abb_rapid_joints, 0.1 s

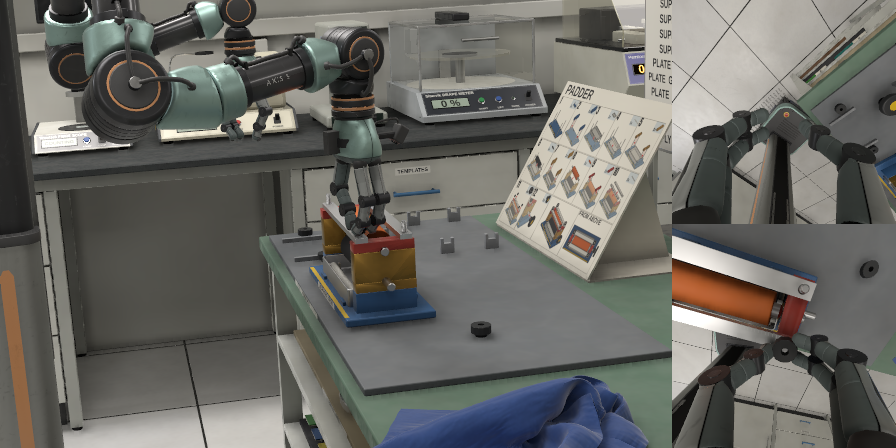R joints -12 24 114 25 -100 90, 352 -325 975, 0 1 -100, 18 -98 -1, 17, tips 0 -18 145, 12 17 146, -12 15 146. L joints -5 27 115 28 -107 137, 380 333 1017, 0 0 -100, 59 -81 0, 32, tips 0 25 146, 12 -24 147, -12 -24 147. Torso joints 924. Base. Camera -188 -1747 1332, 33 92 -23, 94 -35 -5
T_ROB_R: MoveAbsJ [-12.0,24.4,114.1,25.0,-100.0,89.7], vmax, fine, tool0;
T_ROB_R: g_MoveTo 16.9;
T_ROB_R: Set_thumb [0.0,-18.3,144.8];
T_ROB_R: Set_index [11.5,16.6,145.6];
T_ROB_R: Set_middle [-11.5,14.9,145.9];
T_ROB_L: MoveAbsJ [-5.3,26.5,115.1,27.7,-107.1,137.3], vmax, fine, tool0;
T_ROB_L: g_MoveTo 32.4;
T_ROB_L: Set_thumb [0.0,25.2,145.8];
T_ROB_L: Set_index [11.5,-24.5,146.8];
T_ROB_L: Set_middle [-11.5,-24.1,146.6];
Set_torso [923.7];
Set_base [0.0,0.0,0.0];

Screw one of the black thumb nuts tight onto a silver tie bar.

T_ROB_R: MoveAbsJ [-11.7,23.9,113.6,24.5,-100.1,117.8], vmax, fine, tool0;
T_ROB_R: g_MoveTo 2.3;
T_ROB_R: Set_thumb [0.0,4.7,134.7];
T_ROB_R: Set_index [11.5,-2.0,137.9];
T_ROB_R: Set_middle [-11.5,-2.6,139.1];
T_ROB_L: MoveAbsJ [-5.2,26.5,115.0,27.7,-107.1,137.3], vmax, fine, tool0;
T_ROB_L: g_MoveTo 32.3;
T_ROB_L: Set_thumb [0.0,25.2,145.9];
T_ROB_L: Set_index [11.5,-25.1,146.8];
T_ROB_L: Set_middle [-11.5,-24.2,146.6];
Set_base [0.0,0.1,0.0];
